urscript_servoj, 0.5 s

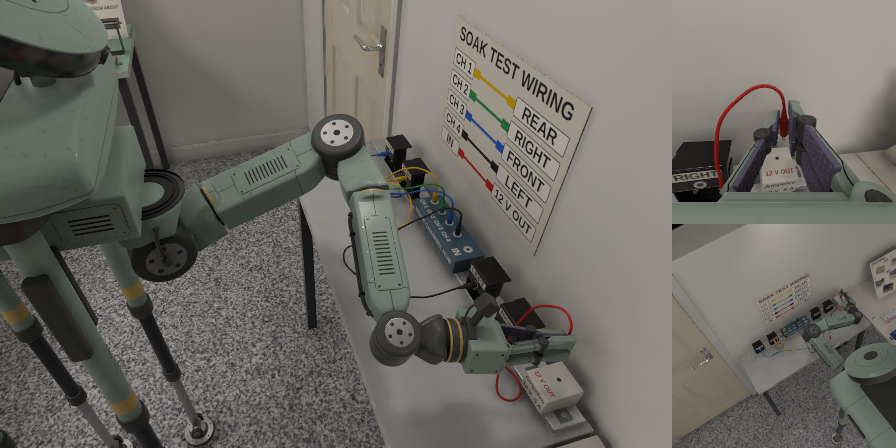R joints -14 107 104 116 -13 -83 62, 797 -347 157, 97 -23 -8, -22 -97 14, 10. Torso joints 576. Base. Camera 375 -657 756, 19 73 -66, 97 -26 -1
servoj([-0.2484, 1.8754, 1.8166, 2.0225, -0.2219, -1.4495, 1.0900])
rq_move(233)
set_torso([0.576])
set_base([0.000, 0.000, 0.0000])

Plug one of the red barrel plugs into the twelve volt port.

servoj([-0.1786, 1.7999, 1.9871, 1.9288, -0.0148, -1.4503, 1.0998])
rq_move(255)
